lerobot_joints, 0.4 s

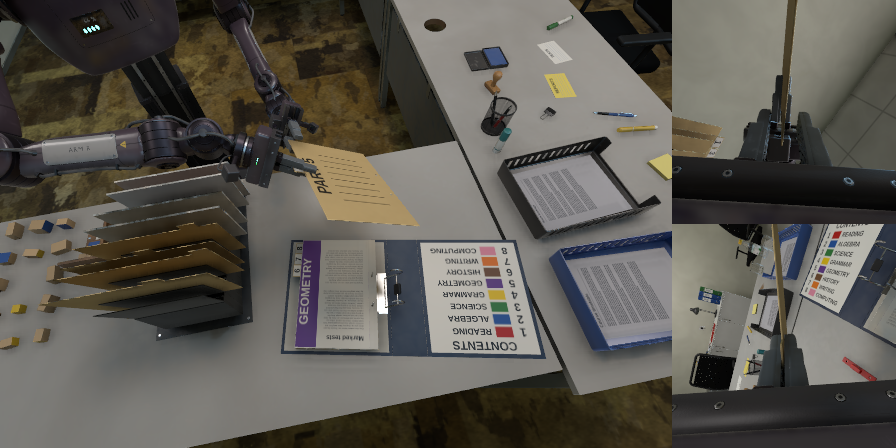R joints 61 14 -79 85 -14 -25 129, 596 201 1077, 58 72 -38, 16 -56 -81, 1. L joints -31 14 -2 111 1 31 -47, 479 223 1039, 92 -20 33, -17 56 81, 26. Torso joints 819. Base. Camera 982 62 1616, -41 20 -89, 52 85 -5
{"right_j1.pos": 61.0, "right_j2.pos": 14.1, "right_j3.pos": -79.0, "right_j4.pos": 85.2, "right_j5.pos": -13.7, "right_j6.pos": -24.9, "right_j7.pos": 129.4, "right_grip.pos": 1, "left_j1.pos": -31.3, "left_j2.pos": 14.4, "left_j3.pos": -1.7, "left_j4.pos": 111.1, "left_j5.pos": 1.2, "left_j6.pos": 31.1, "left_j7.pos": -47.1, "left_grip.pos": 23, "t1.pos": 818.8, "forward.pos": 0.0, "left.pos": 0.0, "turn_left.pos": 0.0}

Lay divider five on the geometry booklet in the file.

{"right_j1.pos": 60.9, "right_j2.pos": 14.2, "right_j3.pos": -79.0, "right_j4.pos": 85.3, "right_j5.pos": -13.5, "right_j6.pos": -24.9, "right_j7.pos": 129.3, "right_grip.pos": 0, "left_j1.pos": -29.6, "left_j2.pos": 14.3, "left_j3.pos": -2.1, "left_j4.pos": 111.0, "left_j5.pos": 1.1, "left_j6.pos": 29.0, "left_j7.pos": -47.1, "left_grip.pos": 0, "t1.pos": 818.8, "forward.pos": 0.0, "left.pos": 0.1, "turn_left.pos": 0.0}
